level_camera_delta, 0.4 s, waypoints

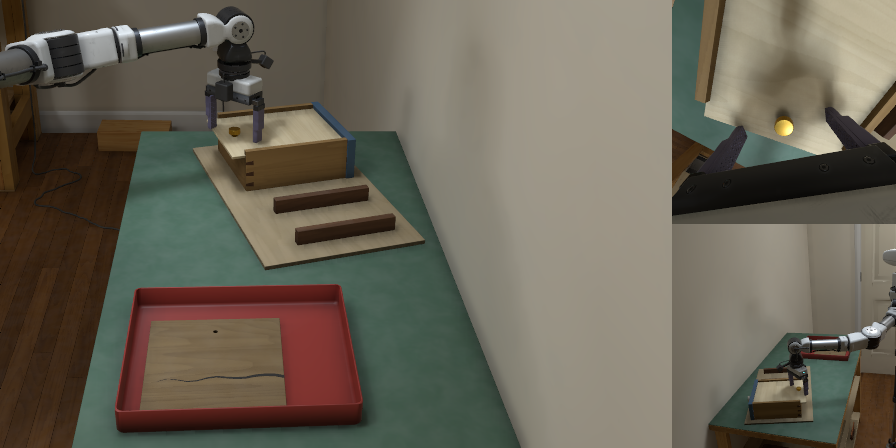R -184 763 1798, -1 100 0, 84 1 -54, 110. Base. Camera 865, 2 48 88, 100 -4 0

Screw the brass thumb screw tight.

R491436488
